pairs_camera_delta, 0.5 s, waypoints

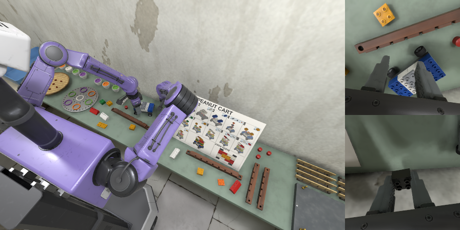R -12 -68 1065, 13 32 94, -94 -26 22, 31. L -222 -36 1036, 2 60 80, -50 -69 53, 46. Base. Camera 896, 0 -61 -79

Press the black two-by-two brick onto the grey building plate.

R: position x=-100 y=-24 z=-7 rotation rx=+0.2 ry=-37.3 rz=-47.8 grip=-10 | L: position x=-33 y=+62 z=-45 rotation rx=-1.2 ry=-26.2 rz=-33.5 | base forward=+0 left=+0 turn_left=+0.0
